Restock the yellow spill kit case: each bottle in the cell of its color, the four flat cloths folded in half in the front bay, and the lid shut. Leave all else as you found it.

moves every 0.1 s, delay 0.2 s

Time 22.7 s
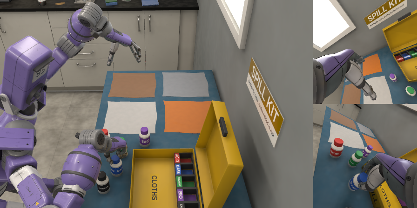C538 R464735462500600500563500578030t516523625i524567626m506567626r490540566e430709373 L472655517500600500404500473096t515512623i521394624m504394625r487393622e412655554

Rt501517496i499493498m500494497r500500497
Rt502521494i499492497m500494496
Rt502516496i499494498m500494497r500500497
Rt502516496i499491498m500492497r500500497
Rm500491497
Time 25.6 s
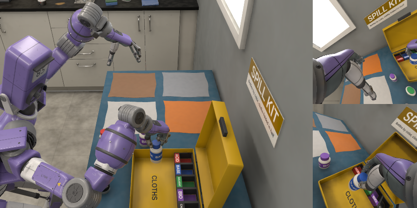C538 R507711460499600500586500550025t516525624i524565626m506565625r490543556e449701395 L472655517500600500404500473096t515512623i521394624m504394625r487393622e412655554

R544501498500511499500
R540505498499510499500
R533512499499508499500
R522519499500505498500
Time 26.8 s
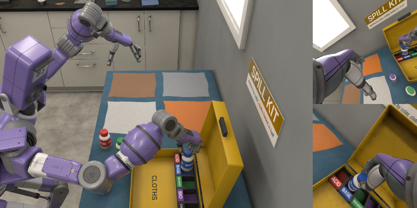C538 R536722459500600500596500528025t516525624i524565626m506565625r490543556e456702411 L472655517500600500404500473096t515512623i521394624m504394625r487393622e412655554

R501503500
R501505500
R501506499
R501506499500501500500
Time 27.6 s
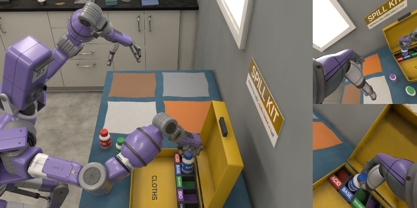C538 R537725459500600500596500527025t516525624i524565626m506565625r490543556e456703410 L472655517500600500404500473096t515512623i521394624m504394625r487393622e412655554

R500505500
R500506500
R500506500
R500506500
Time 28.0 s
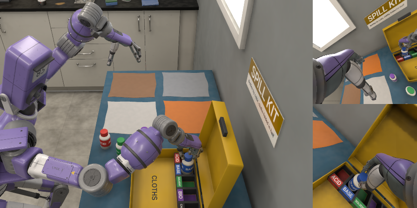C538 R537728459500600500596500527025t516525624i524565626m506565625r490543556e456704410 L472655517500600500404500473096t515512623i521394624m504394625r487393622e412655554

R500505500
R500506500
R500506500
R500506500
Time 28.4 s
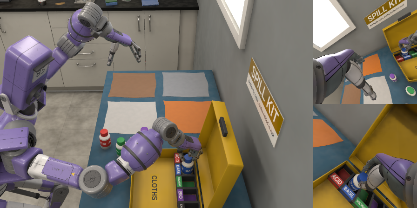C538 R537730459500600500596500527025t516525624i524565626m506565625r490543556e456706409 L472655517500600500404500473096t515512623i521394624m504394625r487393622e412655554

R500505500
R500505500
R500506500
R499506500
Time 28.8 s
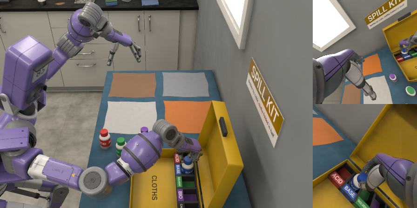C538 R537733459500600500596500527025t516525624i524565626m506565625r490543556e456707409 L472655517500600500404500473096t515512623i521394624m504394625r487393622e412655554

R500500500
hold
hold
hold
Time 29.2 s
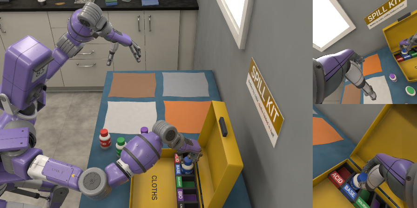C538 R537733459500600500596500527025t516525624i524565626m506565625r490543556e456708409 L472655517500600500404500473096t515512623i521394624m504394625r487393622e412655554

Rt501522494i498487496m500491497
hold
Rt501519495i498489497m500492498
R499500500t501508499i499496499m500497499
Rt501500500i500501500m500500499
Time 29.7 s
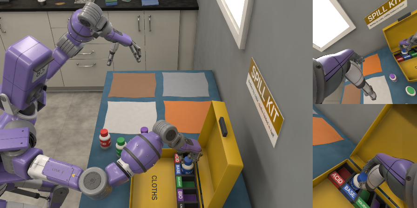C538 R537733459500600500596500527025t515525624i524565626m506565625r490543556e456708409 L472655517500600500404500473096t515512623i521394624m504394625r487393622e412655554

Rt501499500i500501500m500501499
Rt501499500i500502500m500502500
Rt500498500i500502500m500502500
Rt500496500i500505500m500505500
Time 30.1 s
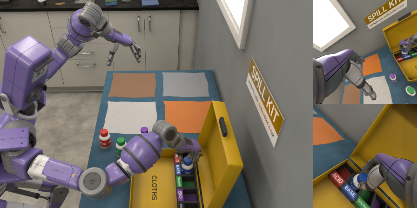C538 R536733459500600500596500527029t515523625i524567626m506566625r490543556e456708409 L472655517500600500404500473096t515512623i521394624m504394625r487393622e412655554

Rt500491500i500511500m500511500r500498505
Rt500491500i499512500m500512500r500499505
Rt500494500r500500506
Rr500499506
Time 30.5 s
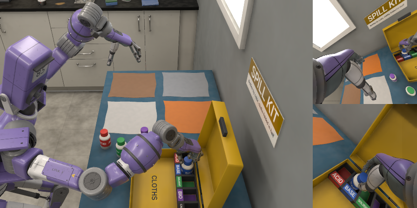C538 R536733459500600500596500527038t515519625i525572626m506572625r490542556e456708409 L472655517500600500404500473096t515512623i521394624m504394625r487393622e412655554

hold
hold
Rr500500502
Ri500499500r500500501
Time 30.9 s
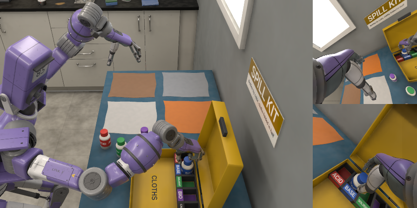C538 R536733459500600500596500527053t515513625i524581626m506580625r490541564e456708409 L472655517500600500404500473096t515512623i521394624m504394625r487393622e412655554

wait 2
R500493500t500499500i500501500m500501500
R500484500
R500474500
R497469500500499500500
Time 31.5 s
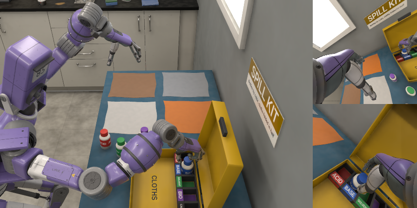C538 R536732459500600500596500527053t515513625i524580626m506581625r490540566e456707409 L472655517500600500404500473096t515512623i521394624m504394625r487393622e412655554

R489470498500496500500
R480476496500493500500
R469486493500490500500
R460495491500488501500
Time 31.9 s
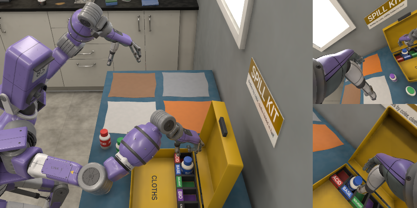C538 R533720458500600500595500531054t515512625i524581626m506581625r490540566e456702410 L472655517500600500404500473096t515512623i521394624m504394625r487393622e412655554

R456500490500486501500e481505463
R454501490500485501500
R454500490500485501500
R453500490500485501500
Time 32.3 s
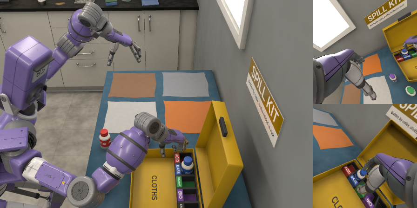C538 R518718454501600500588499547054t515512625i524581626m506581625r490540566e451704397 L472655517500600500404500473096t515512623i521394624m504394625r487393622e412655554

R454501490500485501500
R454501490500485501500
R455500490500485501500
R454500490500485501500
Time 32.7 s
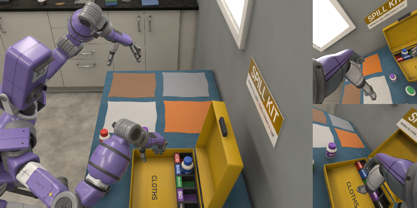C538 R499717450501600500577499564054t515512625i524581626m506581625r490540566e442706384 L472655517500600500404500473096t515512623i521394624m504394625r487393622e412655554

R453500490500485501500
R454500490500485501500
R453500490500485501500
R454501490500485501500
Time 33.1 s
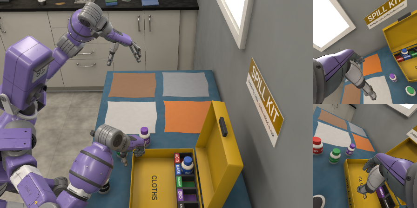C538 R480717446501600500562500579054t515512625i524581626m506581625r490540566e431706374 L472655517500600500404500473096t515512623i521394624m504394625r487393622e412655554

R455501491500486501500
R458503491501487502500
R466511493501489501500
R475522495500492501500
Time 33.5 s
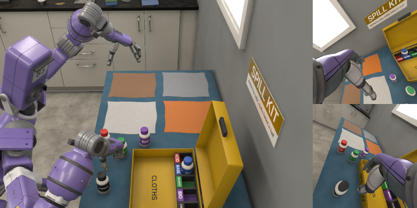C538 R462718442501600499545500589054t515512625i524581626m506581625r490540566e418703366 L472655517500600500404500473096t515512623i521394624m504394625r487393622e412655554

R487531497500495501500
R495533499
R500529500
R500522500
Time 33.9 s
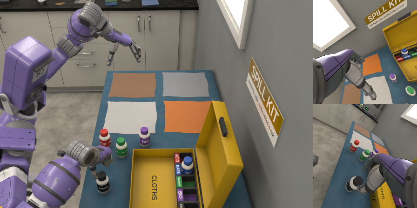C538 R453727440500600499535500594054t515512625i524581626m506581625r490540566e404699361 L472655517500600500404500473096t515512623i521394624m504394625r487393622e412655554

R500512500
R500504500
hold
hold
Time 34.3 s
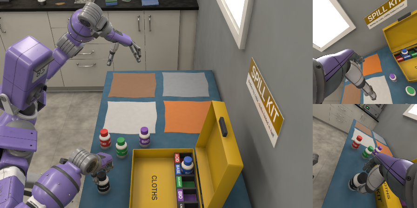C538 R453735440500600500535500594054t515512625i524581626m506581625r490540566e401698360 L472655517500600500404500473096t515512623i521394624m504394625r487393622e412655554

hold
Rt500503500i500497500m500497500
Rt500505500i500495500m500495500
Rm500495500
Rt500505500i500494500m500495500
Rt500504500i500493500m500495500
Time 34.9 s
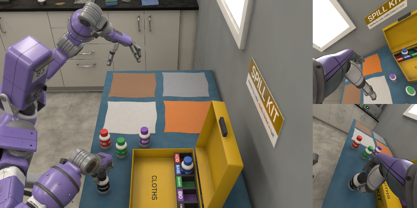C538 R453735440500600500535500594048t515515625i524578626m506578625r490540566e401698360 L472655517500600500404500473096t515512623i521394624m504394625r487393622e412655554

Rt499504500i500493500m500495500
Rt499505500i500493500m500495500
Rt500505500i500493500m500495500
Rt500505500i500493500m500495500
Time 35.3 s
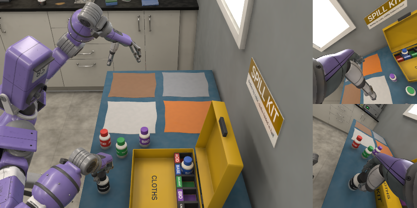C538 R453735440500600500535500594037t515520625i524570626m506572625r490540566e401698360 L472655517500600500404500473096t515512623i521394624m504394625r487393622e412655554

Rt500506499i500498499m500495500
Rt500501499m500495500
Ri500499499m500495500
Rt501507499i499493499m500498499
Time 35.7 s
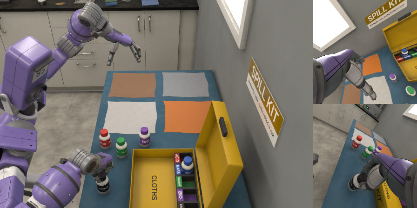C538 R453735440500600500535500594029t515523625i524567626m506567626r490540566e401698360 L472655517500600500404500473096t515512623i521394624m504394625r487393622e412655554

Rt501517497i499490498m500496498r500500497
Rt502525494i498488497m500493496
Rt502525493i498488496m500491496r500500497
Ri498487496r500500497
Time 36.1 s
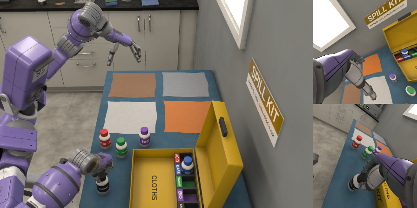C538 R453735440500600500535500594027t514524625i524565626m506565625r490540565e401698360 L472655517500600500404500473096t515512623i521394624m504394625r487393622e412655554

hold
Rr500500497
Rr500501497
hold
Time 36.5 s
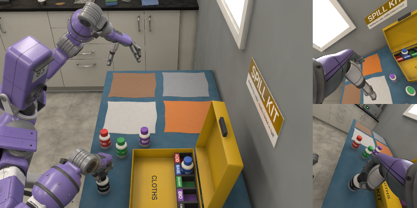C538 R453735440500600500535500594025t514525624i524565626m506565625r490540561e401698360 L472655517500600500404500473096t515512623i521394624m504394625r487393622e412655554

Rr500501497
hold
R500499500
R500493500t504523493i498486496r500501499
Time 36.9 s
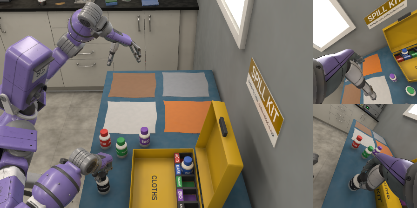C538 R453735440500600500535500594025t514525624i524565626m506565625r490542558e401698360 L472655517500600500404500473096t515512623i521394624m504394625r487393622e412655554

R500485500
R500475500
R500467500
R502462499
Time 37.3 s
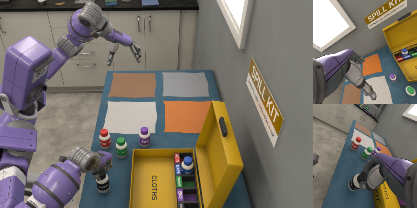C538 R453731440500600500535500594025t514525624i524565626m506565625r490543556e402698360 L472655517500600500404500473096t515512623i521394624m504394625r487393622e412655554

R505461499500501500500
R512469496500503500500
R521477493500504500500e523505508
R531488489500506500500e520504508
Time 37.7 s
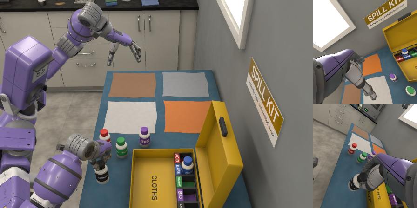C538 R454716440500600500536500593025t515525624i525565626m506565625r490543556e408700362 L472655517500600500404500473096t515512623i521394624m504394625r487393622e412655554

R538495487500508500500e518503508
R542500486500509500500e518504508
R542500486500508500500e518504509
R543500486499508500500e518503509
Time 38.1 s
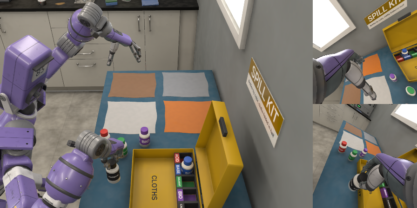C538 R467711435500600500545500590025t515525624i525565626m506565625r490543556e417702365 L472655517500600500404500473096t515512623i521394624m504394625r487393622e412655554

R542500486499508499500e520502512
R542500486500509499500
R542500486500509499500
R543500485500509499500
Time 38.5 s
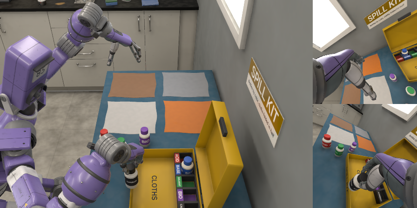C538 R485711430499600500554500584025t515525624i525565626m506565625r490543556e425703370 L472655517500600500404500473096t515512623i521394624m504394625r487393622e412655554

R543500485499508499500
R542500486499508499500
R542499486499509499500
R543500486500509499500
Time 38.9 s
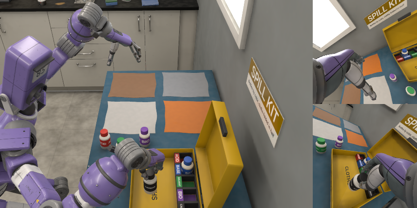C538 R502712424499600500564501577025t515525624i525565626m506565625r490543556e433704376 L472655517500600500404500473096t515512623i521394624m504394625r487393622e412655554

R543500485500509499500
R543500485500508499500
R542500486499508499500t504522494i497485495r500501499
R540503487499508499500
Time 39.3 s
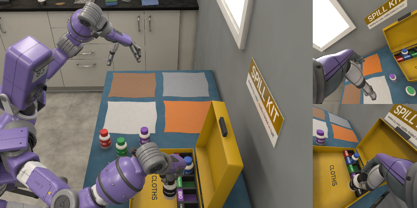C538 R519712418499600501573500568025t515525624i525565626m506565625r490543556e442702385 L472655517500600500404500473096t515512623i521394624m504394625r487393622e412655554

R535508489499507499500
R524515491499505499500
R515520494499503498500
R508521496
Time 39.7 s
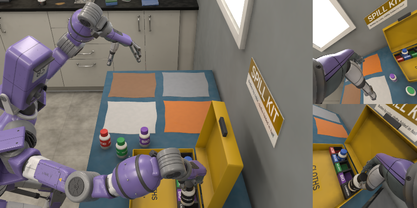C538 R534714413498600501580501561025t515525625i524565626m506565625r490544555e450696398 L472655517500600500404500473096t515512623i521394624m504394625r487393622e412655554

R503517499500501499500
R501510500
hold
hold
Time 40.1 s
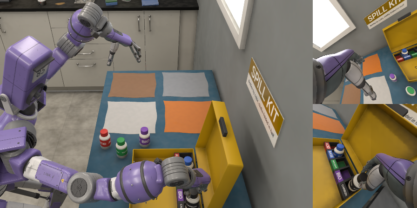C538 R537722412500600500581500559025t515525625i524565626m506565625r490544555e451699399 L472655517500600500404500473096t515512623i521394624m504394625r487393622e412655554

hold
R500501501
R500503501
R500505502
R500505501e498502497
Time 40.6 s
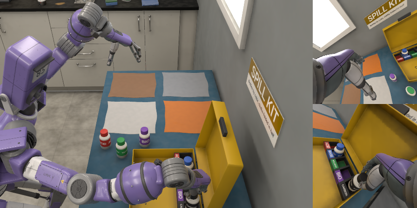C538 R537722412500600500581500559025t515525625i524565626m506565625r490544555e451700398 L472655517500600500404500473096t515512623i521394624m504394625r487393622e412655554

R500505501499499500500e497501497
R500505500
R500506500500500500500
R500506499
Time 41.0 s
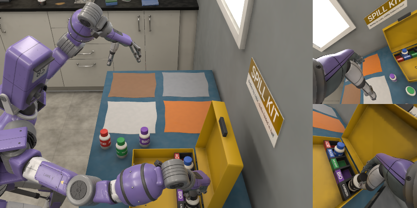C538 R537725413500600500581500559025t515525625i524565626m506565625r490544555e451701397 L472655517500600500404500473096t515512623i521394624m504394625r487393622e412656554

R500506499
R500506500
R500506501
R499506500
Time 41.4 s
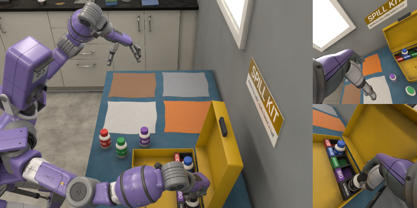C538 R537727412500600500581500559025t515525625i524565626m506565625r490544555e450702397 L472655517500600500404500473096t515512623i521394624m504394625r487393622e412656554

R500506500
R500506500
R500506501
R500505500
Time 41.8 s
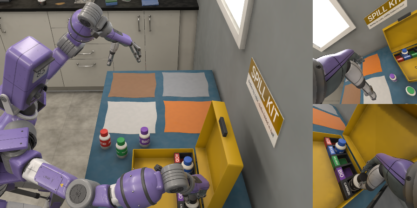C538 R537730412500600500581500559025t515525625i524565626m506565625r490544555e450704396 L472655517500600500404500473096t515512623i521394624m504394625r487393622e412656554

R500505500t502523494m499492498
R500506500
R500506500
R500506499
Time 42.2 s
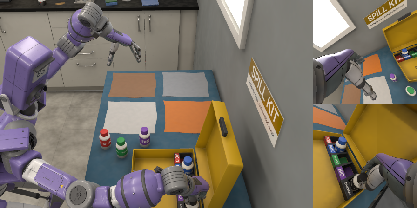C538 R537732413500600500581500559025t515525625i524565626m506565625r490544555e450706395 L472655517500600500404500473096t515512623i521394624m504394625r487393622e412656554

R500500500
R500499500
hold
hold
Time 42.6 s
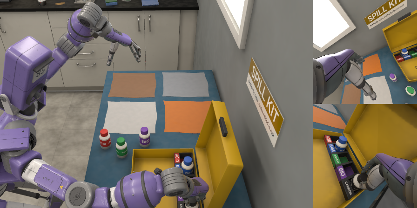C538 R537733413500600500581500559025t514525625i524565626m505564626r490544555e449706395 L472655517500600500404500473096t515512623i521394624m504394625r487393622e412656554

hold
hold
Rt503517496i498489497m500494498
Rt501506499i499496499m500498499
Rt500499500i500501500m500501500
